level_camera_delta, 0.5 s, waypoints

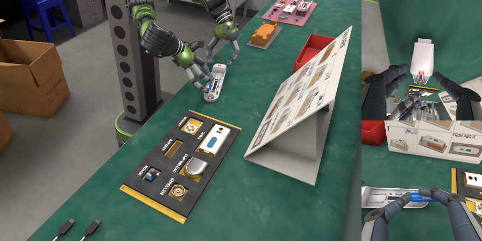R 94 521 803, 69 69 -21, -23 -7 -97, 35, tips 0 -27 143, 12 3 138, -12 47 147. L 153 540 957, -17 84 -51, 95 0 -31, 48, tips 0 31 143, 12 -33 147, -12 -36 147. Base. Camera 603, 0 66 75, 100 0 0

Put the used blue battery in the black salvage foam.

R411509307488519490485t500531487i500500500m500447483 L480492436559497482524t500514502i500489500m500491500 B500500500
